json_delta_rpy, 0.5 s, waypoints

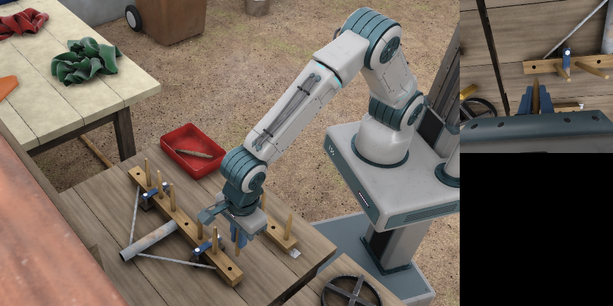R 566 237 128, -1 0 -100, 41 -91 0, 11. Camera 785 788 963, -23 -68 -69, -96 29 4

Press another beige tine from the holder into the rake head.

{"arm": {"position": {"x": 20.8, "y": 13.0, "z": -14.1}, "rotation": {"roll": 0.3, "pitch": 0.0, "yaw": -0.5}, "grip": 0.00}}
